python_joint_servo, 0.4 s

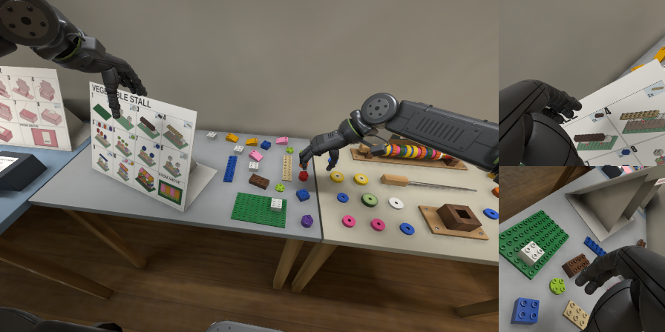R joints 95 42 -100 85 125 -60 -57, 543 -120 126, 0 0 -100, 0 100 0, 53, tips 12 6 105, 20 73 106, 5 72 105, -8 34 56, -18 33 50. L joints 152 70 -129 111 93 -73 38, 488 330 317, 0 0 -100, -100 0 0, 81, tips 13 10 103, 18 -89 104, 3 -90 105, -11 -90 102, -24 -88 86. Torso joints 606. Base. Head 9 46. Camera 133 12 527, 69 10 -72, 15 -99 0
right.servo_j([1.654, 0.725, -1.738, 1.477, 2.176, -1.053, -0.996])
right.gripper.move(0.053)
right.move_thumb(0.012, 0.006, 0.105)
right.move_index(0.020, 0.073, 0.106)
right.move_middle(0.005, 0.072, 0.105)
right.move_ring(-0.008, 0.034, 0.056)
right.move_little(-0.018, 0.033, 0.050)
left.servo_j([2.647, 1.216, -2.246, 1.933, 1.615, -1.269, 0.662])
left.gripper.move(0.081)
left.move_thumb(0.013, 0.010, 0.103)
left.move_index(0.018, -0.089, 0.104)
left.move_middle(0.003, -0.090, 0.105)
left.move_ring(-0.011, -0.090, 0.102)
left.move_little(-0.024, -0.088, 0.086)
torso.move(0.606)
base.move(0.000, 0.000, 0.000)
head.move(0.150, 0.801)

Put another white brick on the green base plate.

right.servo_j([1.654, 0.720, -1.739, 1.473, 2.175, -1.053, -0.994])
right.gripper.move(0.054)
right.move_ring(-0.008, 0.034, 0.055)
left.servo_j([2.644, 1.218, -2.247, 1.928, 1.615, -1.266, 0.656])
base.move(0.021, 0.032, 0.117)
